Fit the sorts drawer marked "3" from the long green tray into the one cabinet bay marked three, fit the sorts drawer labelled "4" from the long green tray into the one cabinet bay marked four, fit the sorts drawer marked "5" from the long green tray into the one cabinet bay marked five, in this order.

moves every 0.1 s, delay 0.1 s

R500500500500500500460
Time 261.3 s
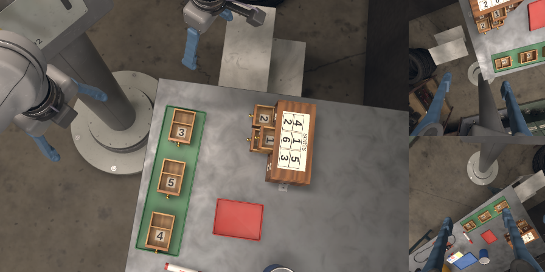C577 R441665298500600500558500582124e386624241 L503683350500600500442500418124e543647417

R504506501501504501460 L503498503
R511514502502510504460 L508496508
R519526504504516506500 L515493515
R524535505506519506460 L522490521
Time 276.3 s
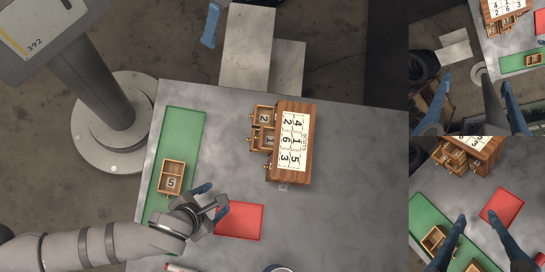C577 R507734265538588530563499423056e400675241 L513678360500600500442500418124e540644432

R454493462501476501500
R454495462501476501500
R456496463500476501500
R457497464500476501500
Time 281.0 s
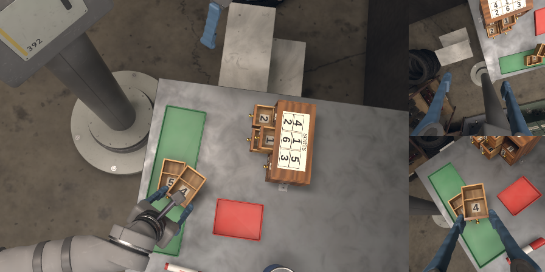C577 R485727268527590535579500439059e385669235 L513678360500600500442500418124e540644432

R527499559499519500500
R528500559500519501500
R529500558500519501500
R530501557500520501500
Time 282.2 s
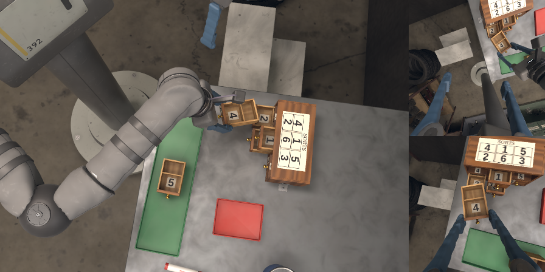C577 R515728321538592506516500401059e429672260 L513678360500600500442500418124e540644432

R521502510500521501500e525492527
R520502505500517501500e520488522
R518502501500511501500
R512502499
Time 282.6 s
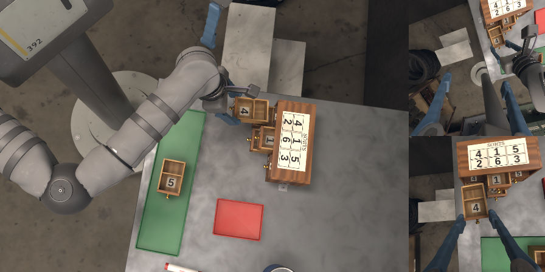C577 R523729325536593497491500400059e438670270 L513678360500600500442500418124e540644432

hold
R502500500
R500500500500500499500
hold
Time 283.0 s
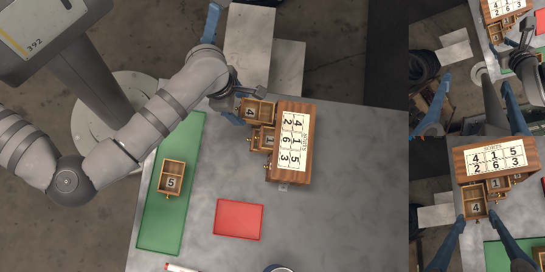C577 R526730325536593495486500401059e440669272 L513678360500600500442500418124e540644432

hold
hold
R502500500
R504500500
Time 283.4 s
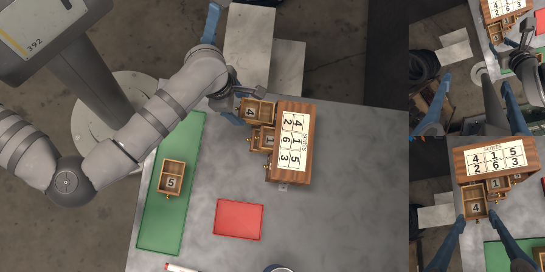C577 R526730325536593495486500401059e440669272 L513678360500600500442500418124e540644432

R505500500
R505500499
R504498499
R503497499
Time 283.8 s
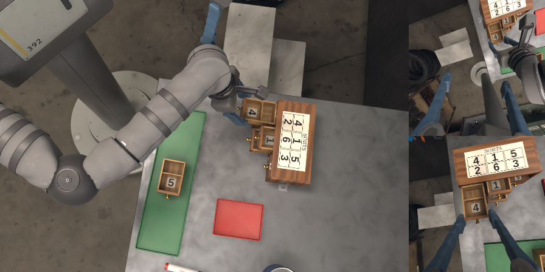C577 R527730324536593495486500401059e440669273 L513678360500600500442500418124e540644432

R503497500499500499500
R504499500499500498500
R505501500499500497500
R505502500499500496500
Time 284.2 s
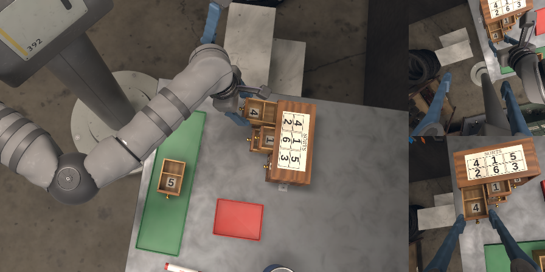C577 R528729324537593495486500401059e441669273 L513678360500600500442500418124e540644432

R505503499499500496500
R505503499500500496500e499499498
hold
hold
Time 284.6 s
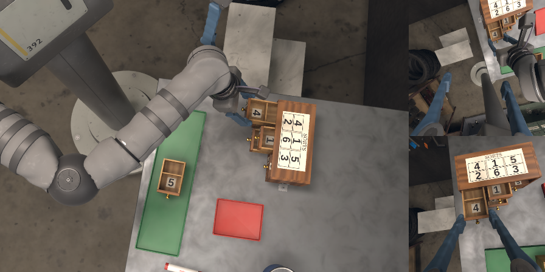C577 R530730324542591494486500401059e440670273 L513678360500600500442500418124e540644432

hold
hold
R505504499499500497500
R510506498499500494500e500502500
R514506498499500494500e502499502
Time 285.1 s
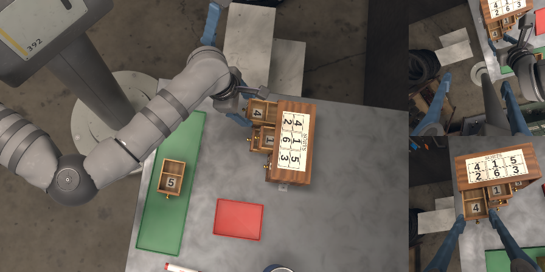C577 R531730324543590494486500401059e440669273 L513678360500600500442500418124e540644432

R514504498499500497510e504495504
R510502499e504496505
hold
hold
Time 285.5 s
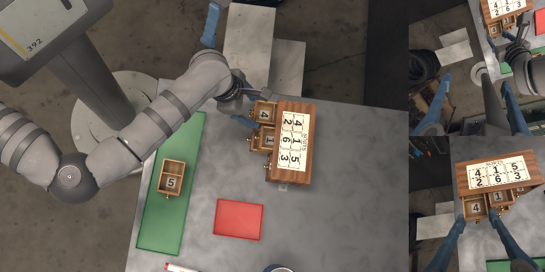C577 R535732323547588493486500401060e441669274 L513678360500600500442500418124e540644432

R498500500
R489502501
R480504502
R481504503
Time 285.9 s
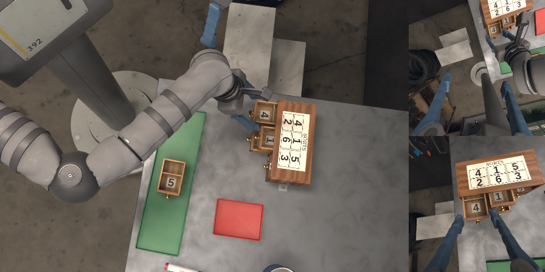C577 R535732323547588493486500401069e441668273 L513678360500600500442500418124e540644432

R487503502
R495501501500501500500
hold
hold
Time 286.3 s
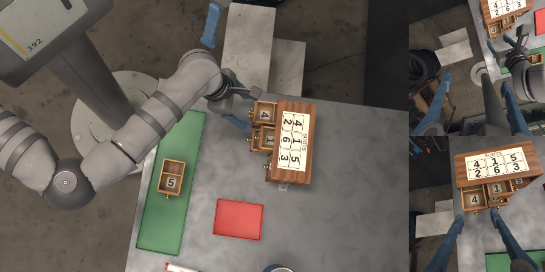C577 R529733324547588493486500401069e439669271 L513678360500600500442500418124e540644432

R500500500500500500460
R500500500500500500460
R500500500500500500460
hold
hold
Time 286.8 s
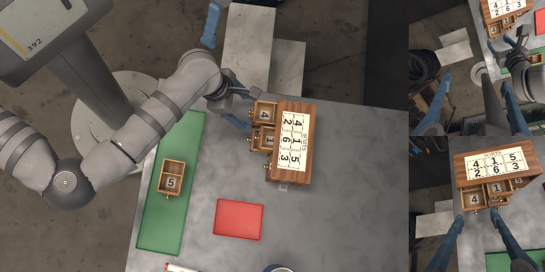C577 R529733324547588493485500401067e439669271 L513678360500600500442500418124e540644432

R500500500500500500460
R500500500500500500485
hold
R501500500
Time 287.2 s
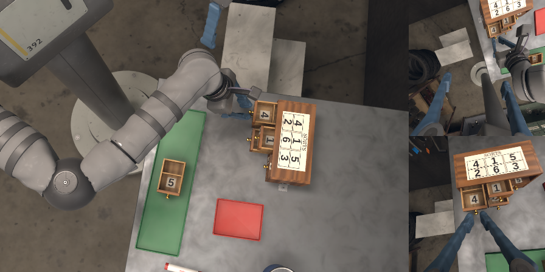C577 R529733324547588493485499401016e439669271 L513678360500600500442500418124e540644432

R506500499
R512500499
R519500498
R524500497
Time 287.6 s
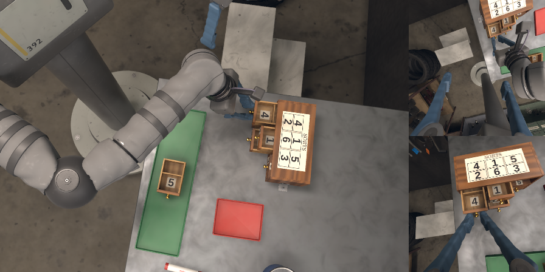C577 R532733324547588493485499401016e440669272 L513678360500600500442500418124e540644432

R527500496
R527500496
R523500496
R519500497
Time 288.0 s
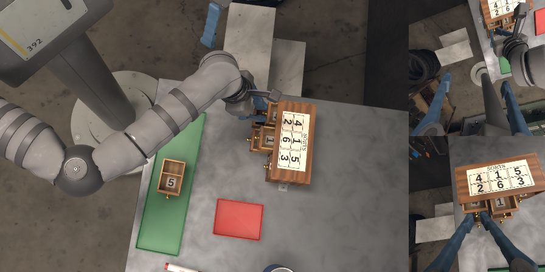C577 R541733323547588493485499401016e443669277 L513678360500600500442500418124e540644432

R514500498
R510500499
R506500499
hold
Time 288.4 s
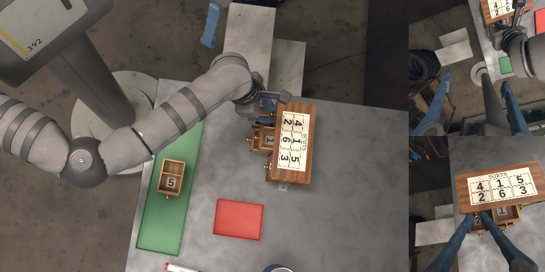C577 R545733322547588493485499401016e445669281 L513678360500600500442500418124e540644432

hold
hold
R493492500500493500500
R485485499500486500500
R476480495500480500500
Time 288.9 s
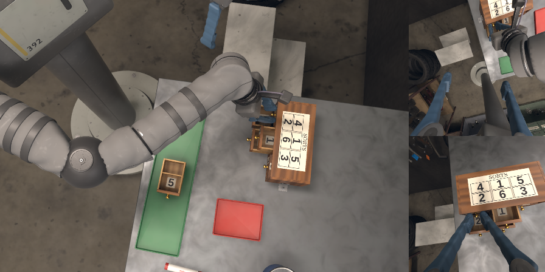C577 R545733322547588493487499401016e445669280 L513678360500600500442500418124e540644432

R471480491501477500500
R468483486501476500500
R465486482501475500540
R463488477500475500540
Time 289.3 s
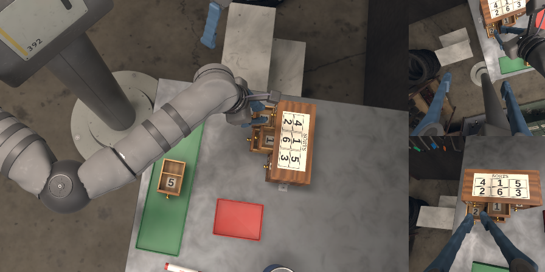C577 R536726320548588506512500401016e437666268 L513678360500600500442500418124e540644432

R461491473500476501540
R459494470500476501540
R458496467501476501540
R457499465501475501540
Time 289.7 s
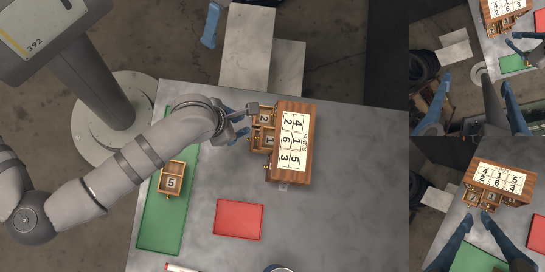C577 R523723311544588518540499408030e424665254 L513678360500600500442500418124e540644432

R457501463501475501520
R457504462500475501500
R457506461500476501500
R457508461500476501500
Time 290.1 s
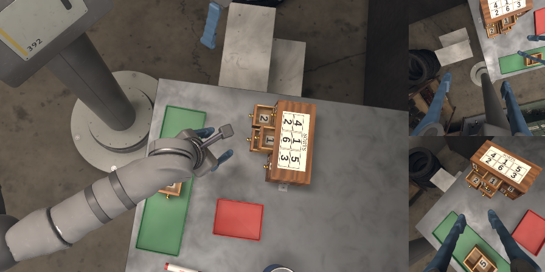C577 R508723299537588531565499424056e408665244 L513678360500600500442500418124e540644432

R458509461501476501500
R460510462501475501500
R461511464500475501500
R463513467500476500500
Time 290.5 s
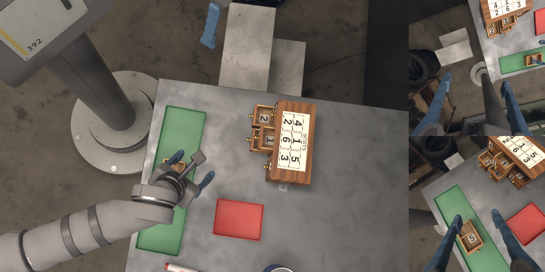C577 R494726285526588540584500446076e396665238 L513678360500600500442500418124e540644432

R465513470500477500500
R470513475500479501500
R476511481500482501500
R485507488500488501500
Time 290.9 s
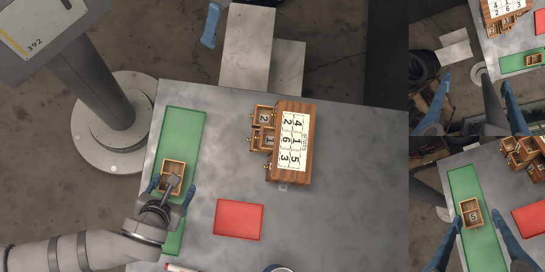C577 R482730274514588546596500471076e389664236 L513678360500600500442500418124e540644432

R493504494
hold
hold
hold
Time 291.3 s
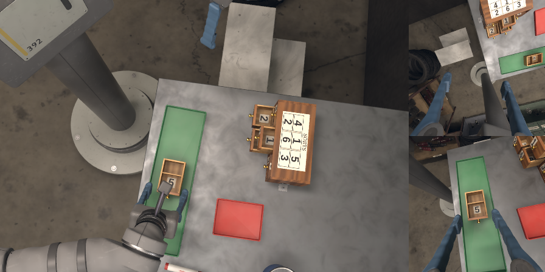C577 R478732271509588547598500481076e389664236 L513678360500600500442500418124e540644432

R500512500
R500523500
R500529500
R500525499
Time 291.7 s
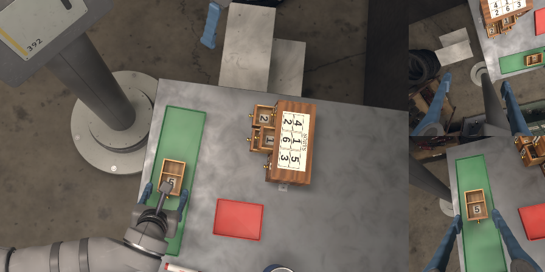C577 R478735271509588547598501481076e390666236 L513678360500600500442500418124e540644432

R500516500
hold
hold
hold
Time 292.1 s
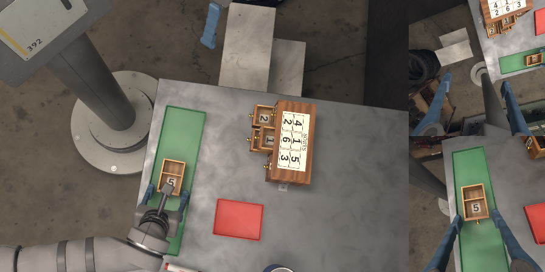C577 R478742271509588547598500481076e390669237 L513678360500600500442500418124e540644432

R500500500499500500460
R500500500499500500460
R500500500500500500460
R500500500500500500460
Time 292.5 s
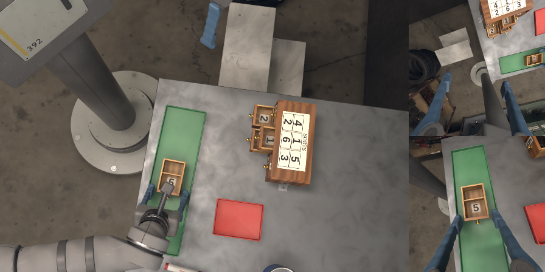C577 R478742271509588547598500481066e390669237 L513678360500600500442500418124e540644432

R500500500500500500460
R500500500500500500490
R501498500500501500490
R503491502500503500490
R506482504500507499500
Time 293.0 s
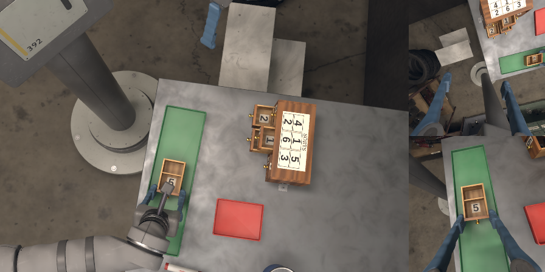C577 R478742271509588547598500481059e390669237 L513678360500600500442500418124e540644432

R510479506499513499500
R513481508499518500500
R515485509499521501500
R516488509499521500500
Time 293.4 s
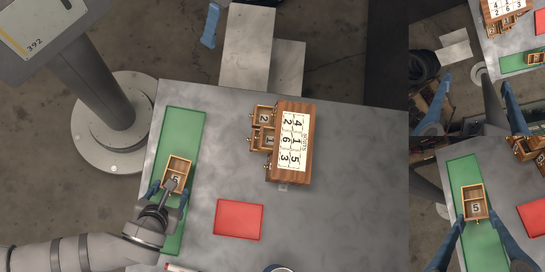C577 R481736273515588544595500468059e388667236 L513678360500600500442500418124e540644432

R512492507499515500500
hold
hold
hold
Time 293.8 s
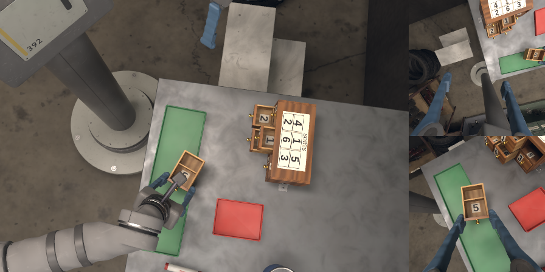C577 R485733276523589539587500450059e388666236 L513678360500600500442500418124e540644432

hold
R505499504500508500500
R511498509499516501500
R516497513499521501500
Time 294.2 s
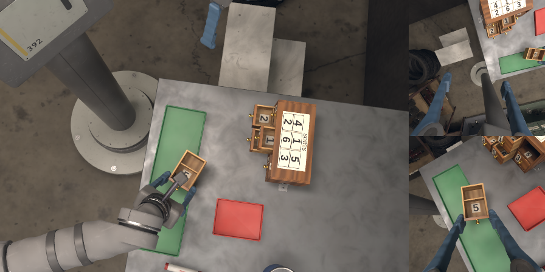C577 R486733276524589538584500446059e388666236 L513678360500600500442500418124e540644432

R519496514498522501500
R521496513499523501500
R522496513499523501500
R522496514499523501500
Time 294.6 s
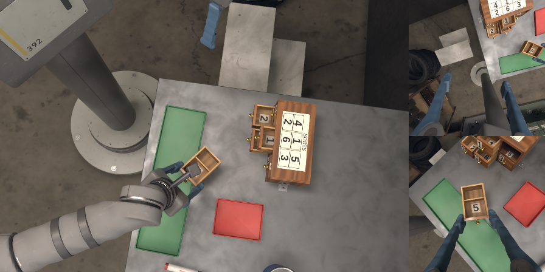C577 R493731281533590528564500423059e393666237 L513678360500600500442500418124e540644432

R522496513498523501500
R521496513499523501500
R522496512499523501500
R521496511499523501500
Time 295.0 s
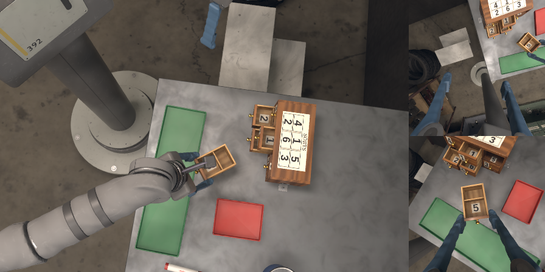C577 R500730285537591518544500410059e399666239 L513678360500600500442500418124e540644432

R521496510499523502500
R520497509499523502500
R519498508500523502500
R518499507500523501500
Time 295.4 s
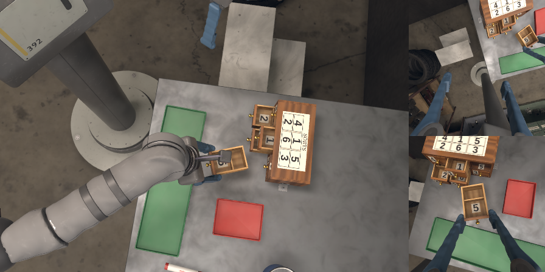C577 R507729289538592507518500402059e408664244 L513678360500600500442500418124e540644432

R518499506500522501500
R520500505500519501500
R524500504500515501500
R524502503500510501500
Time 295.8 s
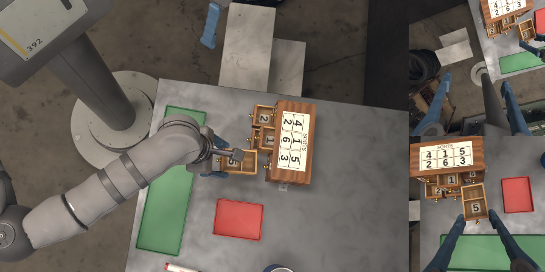C577 R514729291537593497492500400059e417664249 L513678360500600500442500418124e540644432

R521502501
R514502500
hold
hold
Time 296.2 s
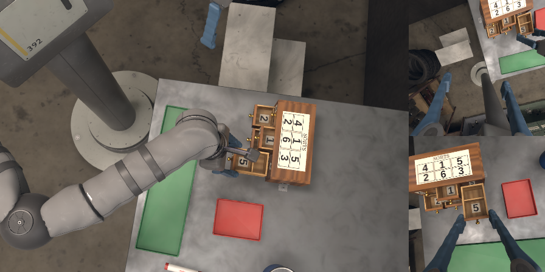C577 R521730291536593495486500401059e424664254 L513678360500600500442500418124e540644432

R500500500
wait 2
R502500500
R504500500
R505500499
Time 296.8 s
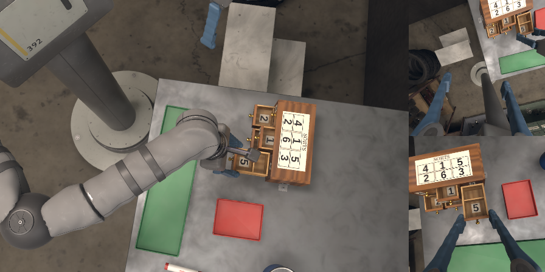C577 R521730291536593495486500401059e424664254 L513678360500600500442500418124e540644432

R505500499
R504499499
R503498500
R503498500499500499500
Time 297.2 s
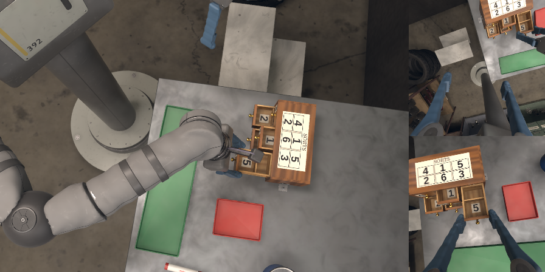C577 R523730291536593495486500401059e425664255 L513678360500600500442500418124e540644432

R503499500
R505500499499500497500
R505501499499500496500
R505502499499500495500
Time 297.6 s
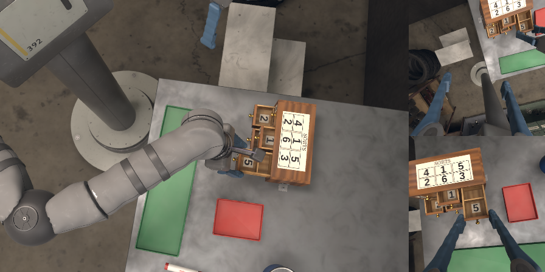C577 R524729291537593494486500401059e426664256 L513678360500600500442500418124e540644432

R505503499
R504503500500500497500
hold
hold
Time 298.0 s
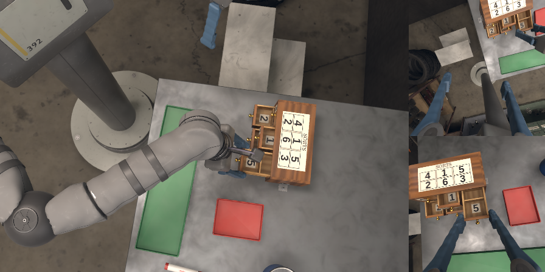C577 R525730291541591494486500401059e425666255 L513678360500600500442500418124e540644432

hold
R505503499499500497500
R510506498499499494500
R514506497
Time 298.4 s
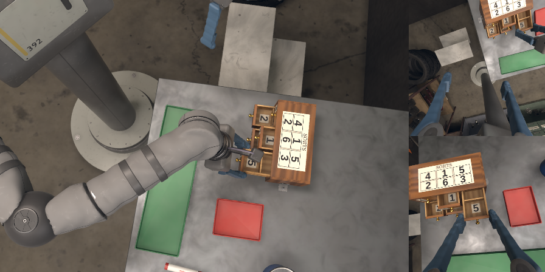C577 R526731291542590494486500401059e425666255 L513678360500600500442500418124e540644432

R514504498499500497510
R510501499
hold
hold
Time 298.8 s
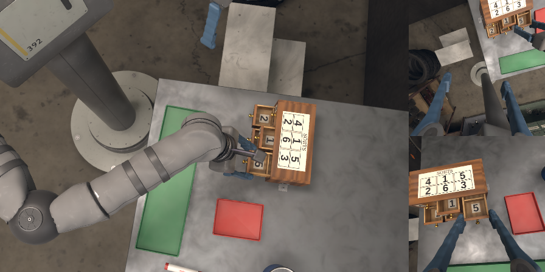C577 R531732290547588493486500401069e426669256 L513678360500600500442500418124e540644432

R499500500
R489502502
R480504503
R480504502
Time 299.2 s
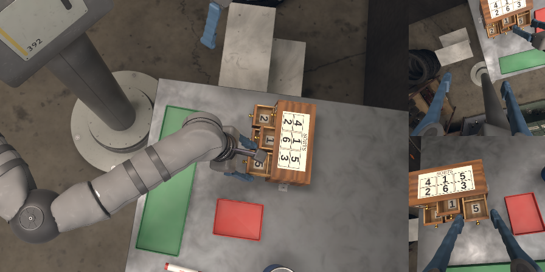C577 R529732290547588493486499401069e424669255 L513678360500600500442500418124e540644432

R487503501
hold
R498501500
hold
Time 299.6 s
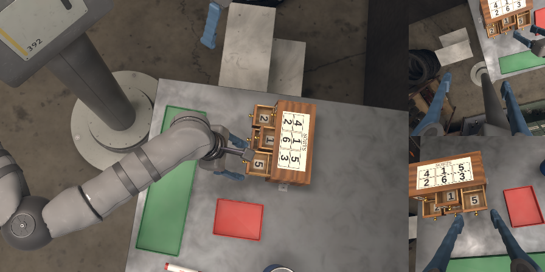C577 R525733291547588493486499401069e422669253 L513678360500600500442500418124e540644432

R499500500500500500460
R500500500500500500460
R500500500500500500460
R500500500500500500460
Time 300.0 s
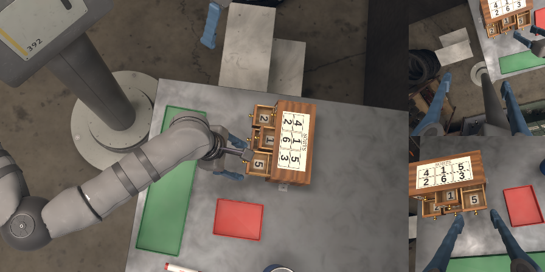C577 R524733291547588493486499401060e422669253 L513678360500600500442500418124e540644432

R500500500500500500468
hold
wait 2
R503500500
R509500499
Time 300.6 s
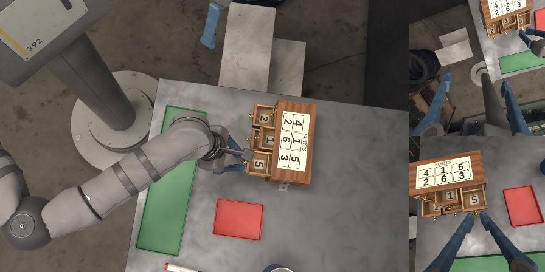C577 R524733290547588493486499401016e422669253 L513678360500600500442500418124e540644432

R516500498
R522500497
R526500497
R527500497
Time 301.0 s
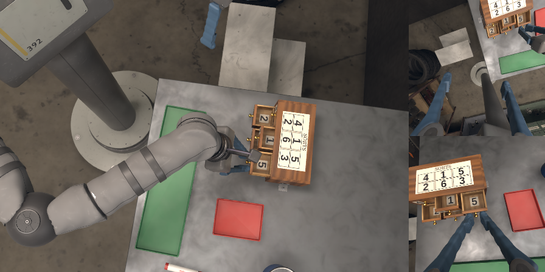C577 R529733290547588493486499401016e425669255 L513678360500600500442500418124e540644432

R525500497
R521500497
R517500497
R512500498
